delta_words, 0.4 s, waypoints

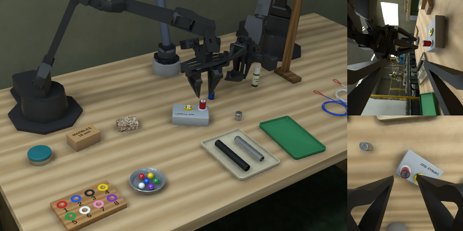R 118 724 1218, 0 100 0, -85 0 -53, 40. L 201 696 1312, -49 0 -87, -1 100 0, 66. Camera 1597, 2 55 83, 100 -4 0

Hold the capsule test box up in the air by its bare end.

R down 24 away 1 ccw 8 close 1 L right 0 tipaway 0
